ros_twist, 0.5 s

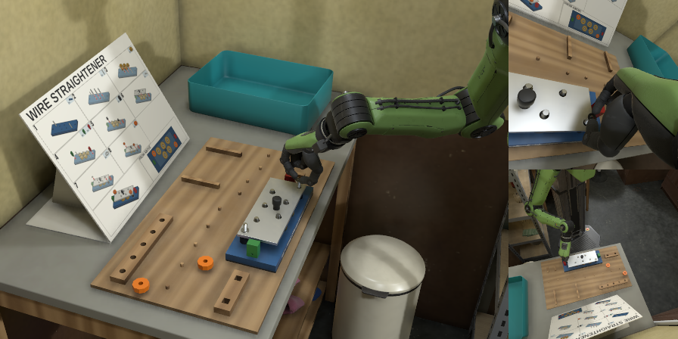R 376 -363 65, 0 0 -100, 61 -79 0, 4, tips 18 33 107, 18 58 108, 7 44 65, -10 42 58. Base. Camera 569 703 808, -8 -83 -55, -100 8 2

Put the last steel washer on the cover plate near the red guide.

twist: {linear: {x: 0.000, y: 0.000, z: -0.013}, angular: {x: 0.00, y: 0.00, z: 0.05}}
gripper: {position: 0.000}
thumb: {thumb_x: 0.000, thumb_y: 0.000, thumb_z: 0.000}
index: {index_x: 0.000, index_y: 0.000, index_z: 0.000}
middle: {middle_x: 0.000, middle_y: 0.000, middle_z: 0.000}
ring: {ring_x: 0.000, ring_y: 0.000, ring_z: 0.000}
cmd_vel: {linear: {x: 0.000, y: 0.000}, angular: {z: 0.000}}
